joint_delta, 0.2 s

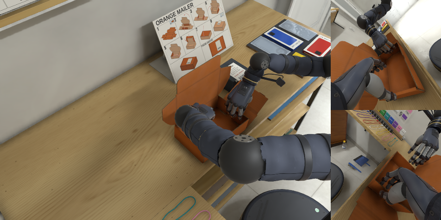R joints 18 26 -32 105 56 -76 -39, 437 -79 914, 0 0 -100, 24 97 0, 12, tips 18 32 124, 29 59 125, 4 59 125, -12 59 121, -27 58 110. L joints 94 33 -127 84 -27 36 82, 531 95 978, 12 -12 -99, 21 97 -9, 84, tips 15 3 125, 21 -96 125, 4 -96 125, -13 -97 122, -27 -94 107. Torso joints 826. Base. Camera 347 742 1855, 29 -58 -76, -89 -45 0

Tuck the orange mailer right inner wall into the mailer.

R504518514574510459556537t498478500i495520500m500520500r500519501l499523501 L506438462513480405564500t500500500m500500500r500500500l499496498 B500500500
